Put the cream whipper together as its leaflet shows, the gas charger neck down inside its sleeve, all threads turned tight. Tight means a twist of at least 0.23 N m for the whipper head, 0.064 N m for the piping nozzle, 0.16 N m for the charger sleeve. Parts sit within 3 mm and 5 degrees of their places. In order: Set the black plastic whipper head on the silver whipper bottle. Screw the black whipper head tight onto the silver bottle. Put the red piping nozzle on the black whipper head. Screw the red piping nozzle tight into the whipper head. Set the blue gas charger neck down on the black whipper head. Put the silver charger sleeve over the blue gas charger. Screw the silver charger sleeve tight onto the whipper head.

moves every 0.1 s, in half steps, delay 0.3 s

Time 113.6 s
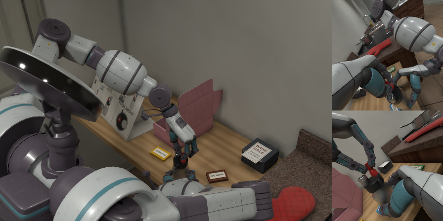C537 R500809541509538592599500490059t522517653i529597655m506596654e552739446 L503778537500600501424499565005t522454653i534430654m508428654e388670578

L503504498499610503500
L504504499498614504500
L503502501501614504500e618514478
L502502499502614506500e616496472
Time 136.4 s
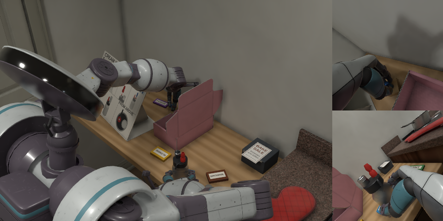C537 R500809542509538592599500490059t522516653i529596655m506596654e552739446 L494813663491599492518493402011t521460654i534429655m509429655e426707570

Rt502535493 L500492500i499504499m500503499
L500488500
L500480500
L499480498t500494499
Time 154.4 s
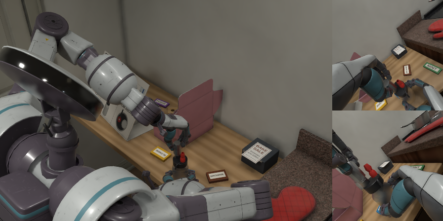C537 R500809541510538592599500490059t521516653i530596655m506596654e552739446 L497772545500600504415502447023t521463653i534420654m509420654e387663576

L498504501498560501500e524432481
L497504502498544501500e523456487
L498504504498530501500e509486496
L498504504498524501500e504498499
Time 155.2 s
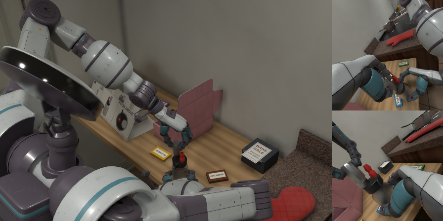C537 R500809542510538592599500490059t521516653i530596655m506596654e552739446 L496772545503600502402503521023t521463653i534420654m509420654e383648572

L497504499498524501500
L496504501498526501500
L498504501498536501500
L500506500498548501500
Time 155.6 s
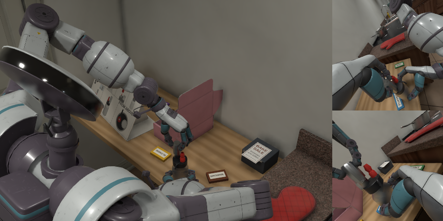C537 R500809541510538592599500490059t521516653i530596654m506595654e552739446 L497772545503600502407502537023t521463653i534420654m509420654e380654574

L500504500497558499500e503574512
L500504500497564499500
L501506502498580501500e553552507
L501504502499598503500
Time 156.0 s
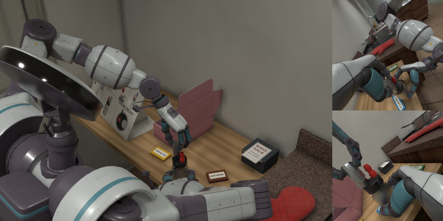C537 R500809541510538592599499490059t521516653i530596654m506596654e552739446 L497772546503600501421502561023t521463653i534420654m509420654e375669577

L504504499499610503500e609530501
L506504498499612503500e623516496
L506502498501614504500
L506502498501614504500e625502480
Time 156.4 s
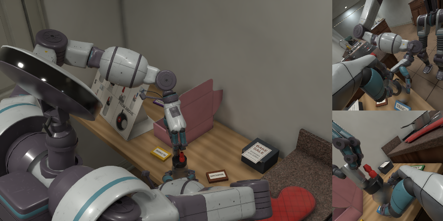C537 R500809542510538592599499490059t521516653i530596654m506596654e551739446 L497772546504600499470503595023t521463653i534420654m509420654e384680579

L504502499501614504500e620492474
L505502497501614504500e612474470
L504502495503614505500e600470469
L504502495503614505500e582470471
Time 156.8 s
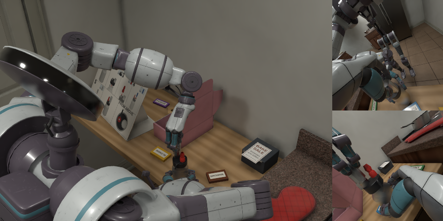C537 R500809541510538592599500490059t521516653i529596654m506596654e552739446 L498773546503600496548502588023t521463653i534420654m509420654e407683577

L502500496503614505500
L502502496502608503500e544474480
L501500497502574503500
L501500497
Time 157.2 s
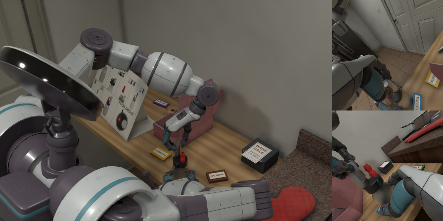C537 R501809541510538592599500490059t521516653i529596654m506596654e552739446 L498773546499600496597502525023t521463653i534420654m509420654e426677571

hold
hold
L500502500500502500500t500490498i498506499
Lt500496499i499502499m500502499
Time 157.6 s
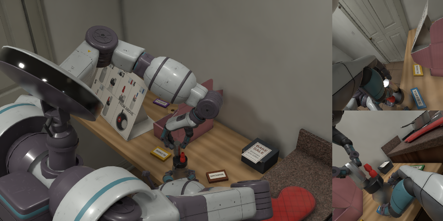C537 R500809541510538592599500490059t522516653i529596654m506596654e552739446 L498773545496600498599503483023t521463653i534420654m509420654e432674569

L499502498500502500500t500501500i501500500m500499500
L500500500500494500500i501500500
L498488501502456499500t500501500i500499500m500499500e487504506
L498476504501414497500m500499500e470506513
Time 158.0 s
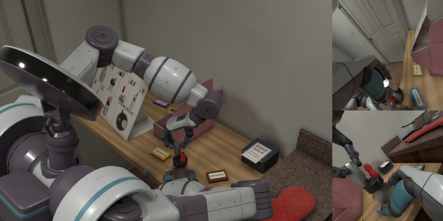C537 R500809541510538592599500490059t522516653i529596654m506596654e552739446 L498773545497600498598503482024t521464653i534420654m509419654e432674569

L496474505499392498500t500502500i500497500m500497500e453510520
L496480505499388498500t500505500i500495500m500496500e441514523
L495492503499388498500e428516525
L495496503499388498500m500498500e413512525
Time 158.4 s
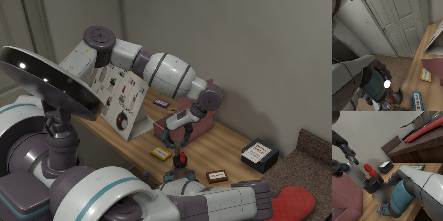C537 R501809541509538592599500490059t522516653i529596654m506596654e552739446 L498770546498600498598502522027t521466653i534418654m509418654e429674570

L494498502498388497500e399508525
L494500502498388497500
L496498501498388497500e381500518
L494498499499388496500e380488512
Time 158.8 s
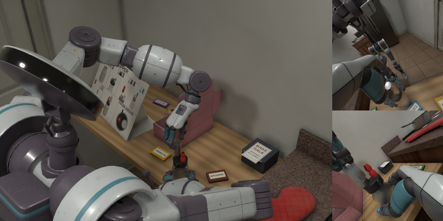C537 R501809542509538592599500490059t522516653i529596654m505596654e552739446 L498768546499600499552502585036t521471653i534414654m509414654e416677574

L496496498499388496500e380478504
L495500496499390496500
L498496497498404494500e415462492
L498496497498420494500
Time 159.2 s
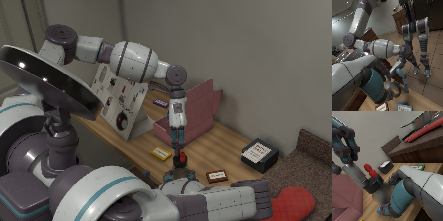C537 R500809542509538592599500490059t522516653i529596654m506596654e552739446 L497768546500600500475500597037t521471653i534414654m509414654e394676578

L501496497499430496500e471432486
L501498497501444497500
L502498499501462497500
L500498500502470499500
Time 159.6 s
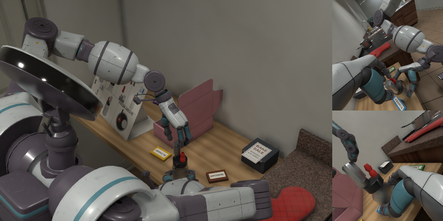C537 R500809542509538592599500490059t522516653i529596654m506596654e552739446 L496768546501600500421501562037t521471653i534414654m509414654e377668577

L500498500502472499500
L499496498502474499500e533430477
L499498498502474499500e519456485
L499500498500474500500e504488495
